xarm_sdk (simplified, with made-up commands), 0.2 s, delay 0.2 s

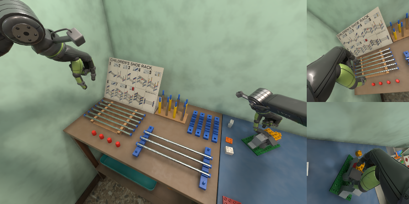R 589 -454 91, -21 -11 -97, 48 -88 0, 26, tips 15 18 124, 15 75 125, 6 43 74, -10 39 69, -22 40 58. L 454 310 363, 0 0 -100, -100 1 0, 25, tips 15 -19 125, 15 -75 125, 6 -44 74, -10 -40 67, -21 -39 59. Base. Camera 107 14 598, 75 13 -65, 17 -99 0
right.set_servo_cartesian([589.0, -453.5, 90.7, -179.8, 14.0, 28.9])
right.set_gripper_position(226)
right.move_thumb(14.7, 18.5, 123.8)
right.move_index(14.8, 74.9, 125.0)
right.move_middle(6.3, 43.2, 73.8)
right.move_ring(-9.6, 38.5, 69.3)
right.move_little(-21.6, 39.8, 58.3)
left.set_servo_cartesian([454.4, 310.1, 363.3, -179.8, 0.2, -90.3])
left.set_gripper_position(223)
left.move_thumb(15.4, -19.1, 124.5)
left.move_index(15.0, -74.9, 125.2)
left.move_middle(6.2, -43.6, 73.9)
left.move_ring(-9.7, -39.7, 66.6)
left.move_little(-21.0, -39.4, 59.1)
base.move(0.0, 0.0, 0.0)

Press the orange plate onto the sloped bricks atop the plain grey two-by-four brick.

right.set_servo_cartesian([589.0, -453.5, 105.9, -179.9, 14.1, 28.8])
right.set_gripper_position(228)
right.move_thumb(14.8, 18.4, 123.8)
right.move_index(14.8, 74.8, 125.0)
right.move_middle(6.3, 43.5, 73.4)
right.move_ring(-9.6, 39.9, 66.0)
right.move_little(-20.6, 38.7, 59.3)
left.set_servo_cartesian([454.5, 310.1, 363.3, -179.8, 0.3, -90.3])
left.set_gripper_position(225)
left.move_thumb(15.3, -19.1, 124.6)
left.move_index(15.7, -74.7, 125.2)
left.move_middle(6.2, -43.9, 74.1)
left.move_ring(-9.6, -39.9, 67.1)
left.move_little(-20.8, -39.4, 59.2)
